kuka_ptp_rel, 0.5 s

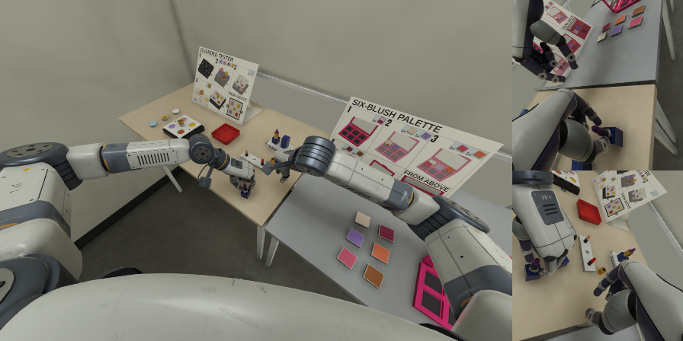R joints 56 29 -66 120 37 -85 51, 482 -17 121, 0 0 -100, 90 44 0, 11, tips 15 28 124, 15 65 125, 7 44 75, -10 40 66, -21 39 59. L joints 69 53 -90 112 90 -41 -28, 454 103 58, 1 -7 -100, -19 98 -7, 10, tips 15 -30 124, 15 -65 125, 6 -43 72, -10 -39 62, -22 -40 57. Torso joints 738. Base. Head 9 52. Camera 124 12 593, 61 9 -79, 15 -99 0

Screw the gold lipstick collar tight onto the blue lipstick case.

R: PTP_REL {A1 -0.06, A2 0.05, A3 0.00, A4 -0.21, A5 0.03, A6 0.23, A7 -0.13}
R: GRIP(10.9)
L: PTP_REL {A1 8.10, A2 -4.08, A3 3.61, A4 -4.14, A5 8.88, A6 -8.13, A7 -1.51}
L: GRIP(13.0)
L: SET_ring({ring_x 0.0, ring_y -1.2, ring_z 1.5})
L: SET_little({little_x 0.6, little_y 1.6, little_z 1.2})
